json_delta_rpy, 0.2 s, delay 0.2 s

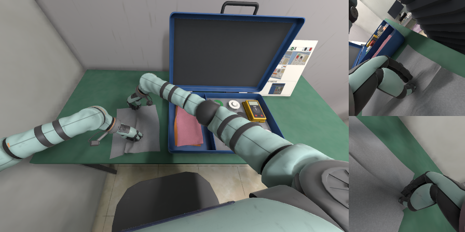R 564 100 792, 0 0 -100, 18 98 0, 0, tips 14 35 103, 17 47 104, 4 46 104. L 381 115 791, 0 -1 -100, 20 98 -1, 10, tips 13 -29 102, 17 -50 103, 4 -53 104. Base. Head -12 49. Camera 150 -15 1324, 52 -13 -85, -20 -98 3

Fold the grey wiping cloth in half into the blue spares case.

{"left": {"grip": 0.44, "thumb": {"thumb_x": 0.2, "thumb_y": 3.1, "thumb_z": 0.1}, "index": {"index_x": -0.1, "index_y": -2.0, "index_z": -0.2}, "middle": {"middle_x": 0.0, "middle_y": -1.0, "middle_z": 0.7}}}
